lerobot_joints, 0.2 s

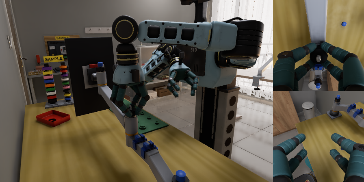R joints 51 6 -68 132 29 -82 126, 310 174 985, 37 75 -56, 90 -44 0, 48, tips 19 -32 131, 19 32 131, -19 32 131, -19 -32 131. L joints 106 35 -97 69 -79 96 -146, 573 225 983, 1 1 -100, -100 0 -1, 7, tips 20 12 129, 19 -11 130, -19 -13 129, -19 13 129. Torso joints 616. Base. Camera 794 665 1180, -47 -84 -27, -87 49 -4
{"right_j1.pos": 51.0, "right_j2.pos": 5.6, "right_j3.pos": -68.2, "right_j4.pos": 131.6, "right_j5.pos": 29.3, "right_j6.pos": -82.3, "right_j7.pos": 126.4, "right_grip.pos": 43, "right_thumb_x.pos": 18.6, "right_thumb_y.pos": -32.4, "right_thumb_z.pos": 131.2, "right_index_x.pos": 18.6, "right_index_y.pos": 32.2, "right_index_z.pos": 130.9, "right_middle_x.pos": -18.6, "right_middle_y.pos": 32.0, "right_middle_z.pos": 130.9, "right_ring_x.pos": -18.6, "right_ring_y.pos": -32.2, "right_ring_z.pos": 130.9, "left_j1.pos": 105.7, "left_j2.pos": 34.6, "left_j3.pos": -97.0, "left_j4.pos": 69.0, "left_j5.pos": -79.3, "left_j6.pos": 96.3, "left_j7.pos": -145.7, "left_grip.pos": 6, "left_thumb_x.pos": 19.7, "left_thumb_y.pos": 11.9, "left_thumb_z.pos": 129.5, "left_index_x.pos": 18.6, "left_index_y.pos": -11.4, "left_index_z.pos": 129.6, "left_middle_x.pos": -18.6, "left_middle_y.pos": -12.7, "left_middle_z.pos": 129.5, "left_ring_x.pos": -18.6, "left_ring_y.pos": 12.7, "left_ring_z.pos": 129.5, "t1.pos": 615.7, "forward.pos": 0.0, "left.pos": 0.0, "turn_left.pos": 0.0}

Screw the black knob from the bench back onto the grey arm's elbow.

{"right_j1.pos": 51.0, "right_j2.pos": 5.6, "right_j3.pos": -68.3, "right_j4.pos": 131.7, "right_j5.pos": 29.2, "right_j6.pos": -82.4, "right_j7.pos": 126.5, "right_grip.pos": 44, "right_thumb_x.pos": 18.6, "right_thumb_y.pos": -32.7, "right_thumb_z.pos": 131.2, "right_index_x.pos": 18.6, "right_index_y.pos": 32.5, "right_index_z.pos": 130.9, "right_middle_x.pos": -18.6, "right_middle_y.pos": 32.3, "right_middle_z.pos": 131.0, "right_ring_x.pos": -18.6, "right_ring_y.pos": -32.1, "right_ring_z.pos": 130.9, "left_j1.pos": 105.9, "left_j2.pos": 34.7, "left_j3.pos": -97.0, "left_j4.pos": 69.1, "left_j5.pos": -79.2, "left_j6.pos": 96.3, "left_j7.pos": -145.9, "left_grip.pos": 0, "left_thumb_x.pos": 18.7, "left_thumb_y.pos": 3.9, "left_thumb_z.pos": 126.5, "left_index_x.pos": 18.6, "left_index_y.pos": 0.6, "left_index_z.pos": 124.6, "left_middle_x.pos": -18.6, "left_middle_y.pos": -0.7, "left_middle_z.pos": 124.5, "left_ring_x.pos": -18.6, "left_ring_y.pos": 0.7, "left_ring_z.pos": 124.5, "t1.pos": 615.8, "forward.pos": 0.0, "left.pos": 0.1, "turn_left.pos": 0.0}
